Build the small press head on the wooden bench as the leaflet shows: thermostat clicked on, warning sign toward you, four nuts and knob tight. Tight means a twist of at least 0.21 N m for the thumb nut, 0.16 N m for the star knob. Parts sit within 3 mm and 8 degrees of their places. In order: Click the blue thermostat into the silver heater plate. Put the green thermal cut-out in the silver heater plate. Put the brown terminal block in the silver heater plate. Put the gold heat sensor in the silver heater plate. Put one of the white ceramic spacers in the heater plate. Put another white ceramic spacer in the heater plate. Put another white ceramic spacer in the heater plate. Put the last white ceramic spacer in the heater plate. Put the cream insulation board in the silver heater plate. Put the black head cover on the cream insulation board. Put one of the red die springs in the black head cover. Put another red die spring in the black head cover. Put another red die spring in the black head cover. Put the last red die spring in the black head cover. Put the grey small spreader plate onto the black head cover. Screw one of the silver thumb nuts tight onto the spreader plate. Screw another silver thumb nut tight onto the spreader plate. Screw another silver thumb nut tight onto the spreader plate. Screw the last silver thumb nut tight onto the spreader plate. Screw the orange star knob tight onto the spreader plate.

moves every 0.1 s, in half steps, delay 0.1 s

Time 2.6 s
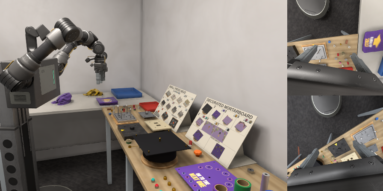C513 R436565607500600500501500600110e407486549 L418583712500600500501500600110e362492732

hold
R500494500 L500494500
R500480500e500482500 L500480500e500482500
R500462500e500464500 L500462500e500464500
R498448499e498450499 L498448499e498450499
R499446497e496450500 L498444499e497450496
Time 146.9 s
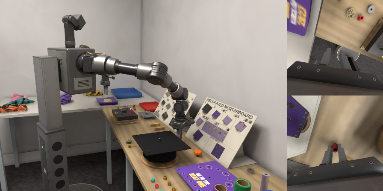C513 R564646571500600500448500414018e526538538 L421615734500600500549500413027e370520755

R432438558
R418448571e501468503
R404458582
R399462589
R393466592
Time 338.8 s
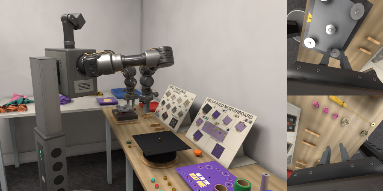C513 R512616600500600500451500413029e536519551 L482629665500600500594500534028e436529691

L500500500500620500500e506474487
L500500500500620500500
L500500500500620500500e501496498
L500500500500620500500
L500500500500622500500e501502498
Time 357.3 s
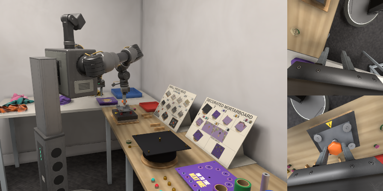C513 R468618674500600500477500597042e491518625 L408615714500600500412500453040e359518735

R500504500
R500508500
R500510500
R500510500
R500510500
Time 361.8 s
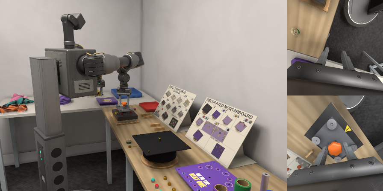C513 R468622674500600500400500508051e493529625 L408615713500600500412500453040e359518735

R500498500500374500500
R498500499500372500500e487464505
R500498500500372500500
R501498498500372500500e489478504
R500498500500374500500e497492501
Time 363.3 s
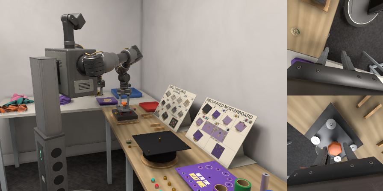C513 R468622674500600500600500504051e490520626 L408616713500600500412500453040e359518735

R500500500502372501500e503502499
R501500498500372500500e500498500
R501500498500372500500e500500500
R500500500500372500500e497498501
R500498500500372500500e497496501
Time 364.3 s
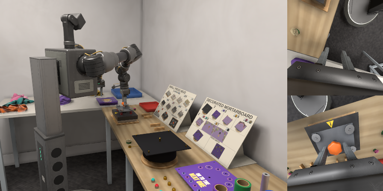C513 R468622675500600500465500594043e489518626 L408615714500600500412500453040e359518735

hold
R498500499500500500491
hold
hold
R498500499500548500500
R498500499500594500500
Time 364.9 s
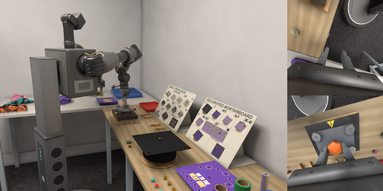C513 R468622675500600500474500596042e490519626 L408615714500600500412500453040e359518736

R498500499500624500500
R498500499500626500500
R498500499502626501500
R500500500502624501500
R500500500500626500500
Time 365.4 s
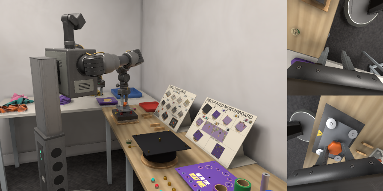C513 R468622674500600500571500571042e493528625 L408615714500600500412500453040e359518736

R500500500500626500500e507514499
R500500500502624501500e504498497
R500500500500626500500e500496500
R500500500500624500500e500498500
R500500500500624500500e504504500
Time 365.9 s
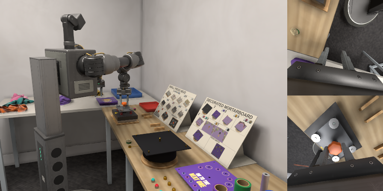C513 R468622674500600500596500473042e494529625 L408615713500600500412500453040e359518735

R500500500500624500500e500502500
R502500501500626500500e500498500
R502500501500624500500e500496500
R502500501500624500500e500496500
R503500499500624500500e505502498
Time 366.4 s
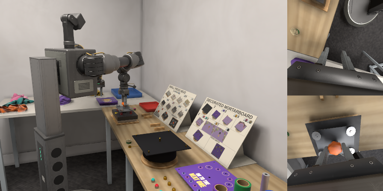C513 R468622674500600500523500403042e494529625 L408615713500600500412500453040e359518736

R503500499500626500500e505504498
R503500499500624500500e501500498
R503500499500624500500e498496499
R501500498500626500500e500496500
R501500498500624500500e503500499
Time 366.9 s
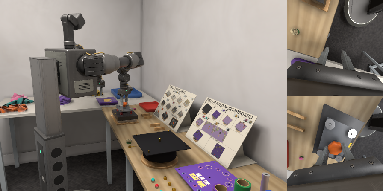C513 R468622675500600500426500432042e494529624 L408615714500600500412500453040e359518736

R501500498500624500500e501506498
R501500498500624500500e500500500
R501500498500626500500
R501500498500618500500e504516500
R501500498500578500500
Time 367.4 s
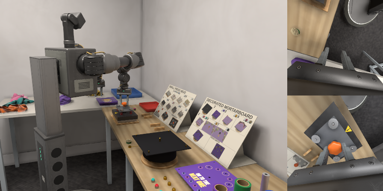C513 R468622675500600500405500531042e494531624 L408616714500600500412500453040e359518736

R501500498500532500514
R501500498500506500509
hold
hold
hold
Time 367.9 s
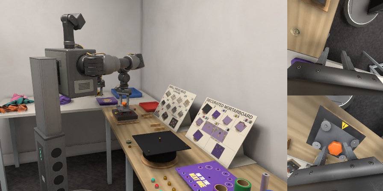C513 R468622674500600500410500544051e495532624 L408615713500600500412500453040e359518736

R498500499
hold
hold
hold
R500500500500452500500
R500500500500404500500
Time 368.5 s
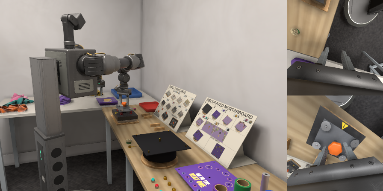C513 R468622674500600500409500542051e494532624 L408615713500600500412500453040e359518735

R500498500500374500500e491466505
R500500500500372500500
R500498500500372500500
R500500500500372500500e483464507
R500498500500370500500
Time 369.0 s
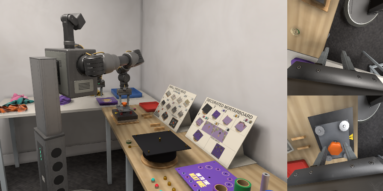C513 R468622675500600500418500443051e492524625 L408615713500600500412500453040e359518735

R501498498500370500500e487472505
R499500497500372500500e495490502
R500500500500372500500e497498501
R500500500502374501500e500500500
R500500500502372501500e503504499
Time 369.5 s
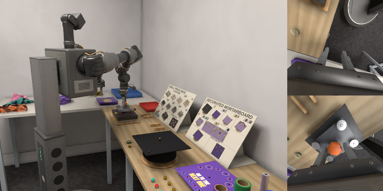C513 R468622674500600500513500401051e490520626 L408615713500600500412500453040e359518735

R500500500501372498500e503504499
R500500500501374498500e500500500
R500500500500372500500e500500500
R500498500500374500500e500500500
R500500500500370500500e500500500
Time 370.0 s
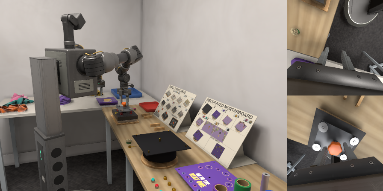C513 R468622674500600500594500465051e490521626 L408615714500600500412500453040e359518736

R500500500500370500500e500500500
R501500498500372500500e500500500
R500500500500374500500e500500500
R500500500500374500500e497496501
R500498500500370500500e500498500
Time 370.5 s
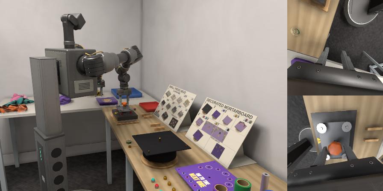C513 R468622674500600500574500567051e490520626 L408615713500600500412500453040e359518735

R501498498500370500500e500500500
R501500498500380500486e500500500
R500500500500422500500
R500500500500466500500
hold
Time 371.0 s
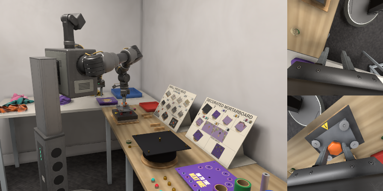C513 R468622675500600500494500600042e490520626 L408615714500600500412500453040e359518735

R501500498500500500491
hold
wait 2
R500500500500546500500
R500500500500590500500
R500500500500618500500
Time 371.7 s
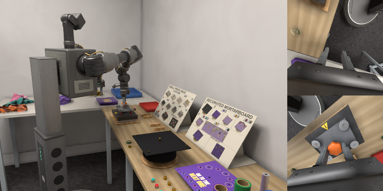C513 R468622675500600500520500598042e491522626 L408616714500600500412500453040e359518736

R500500500500618500500
R500500500500618500500
R500500500500618500500
R500500500500618500500e508522497
R500500500500618500500e503510499
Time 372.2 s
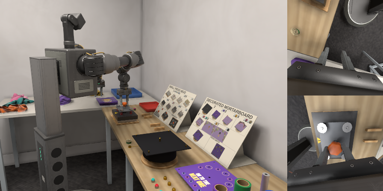C513 R468622674500600500594500535042e493529625 L408615713500600500412500453040e359518736

R500500500500618500500e502496501
R500500500500618500500
R500500500500618500500e504504500
R500500500500618500500e504502500
R501500498500618500500e503498499
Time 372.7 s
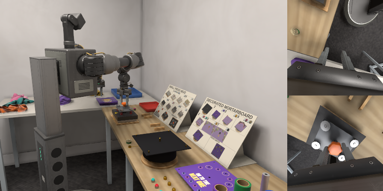C513 R468622674500600500579500439042e494530625 L408615713500600500412500453040e359518735

R501500498500618500500e503498499
R501500498500618500500e503500499
R501500498500620500500e500496500
R501500498500618500500e502498501
R501500498500618500500e503498499
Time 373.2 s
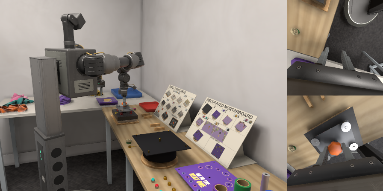C513 R468622675500600500491500400042e494530625 L408615714500600500412500453040e359518736

R501500498500618500500e498496499
R501500498500618500500e503502499
R501500498500620500500e500496500
R501500498500620500500
R501500498500620500500e502498501
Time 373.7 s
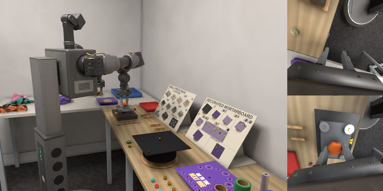C513 R468623675500600500411500454042e494530624 L408615714500600500412500453040e359518735

R501500498500620500500e502500501
R501500498500618500500e498496499
R501500498500610500500
R501500498500572500500
R501500498500532500515
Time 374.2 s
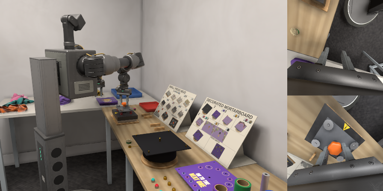C513 R468623675500600500409500542042e494532624 L408615714500600500412500453040e359518735

R501500498500506500509
hold
hold
hold
hold
R498500499500452500500
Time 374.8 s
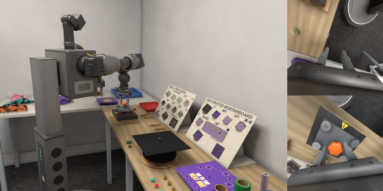C513 R468623674500600500410500545051e495532624 L408615713500600500412500453040e359518735

R498498499500404500500
R500498500500374500500e488466505
R500498500500374500500
R500500500500374500500
R500500500500372500500e487464505
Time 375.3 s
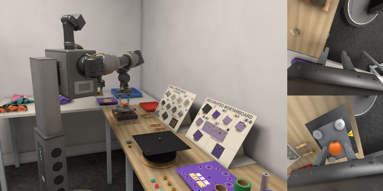C513 R468623674500600500407500463051e492525625 L408615713500600500412500453040e359518735

R500498500500372500500
R500498500500374500500e489478504
R498500499500374500500e497496501
R500500500500370500500e504498497
R500500500500372500500e497498501
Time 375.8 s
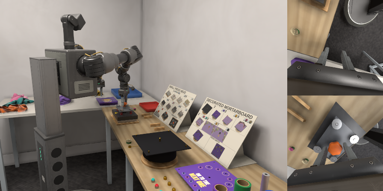C513 R468623674500600500490500400051e490521626 L408616713500600500412500453040e359518735

R500498500500372500500e504498497
R500498500500372500500e503504499
R501500498502372501500e503502499
R500500500502372501500e500498500
R501500498500372500500e500500500
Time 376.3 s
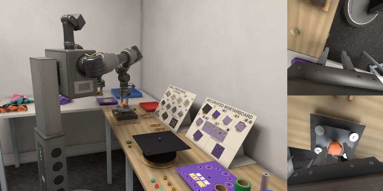C513 R468623674500600500584500446051e490521626 L408615713500600500412500453040e359518735

R500498500500374500500e500502500
R500500500500372500500e497498501
R500498500500372500500e500500500
R500500500500372500500e500500500
R500500500500372500500e500500500
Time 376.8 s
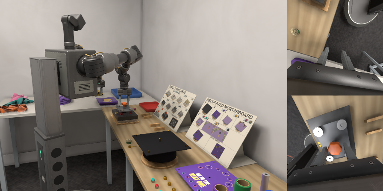C513 R468622674500600499587500549051e490521626 L408615714500600500412500453040e359518735

R500500500502372501500e500498500
R500498500500370500500e500500500
R501500498500380500486
R500500500500422500500
R501500498500464500500
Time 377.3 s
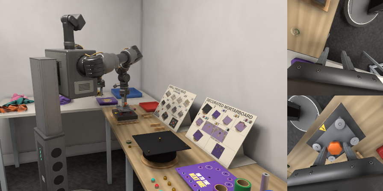C513 R468622675500600500501500600044e489519626 L408616713500600500412500453040e359518735

hold
hold
hold
R500500500500502500490
R500500500500508500500
R500500500500548500500
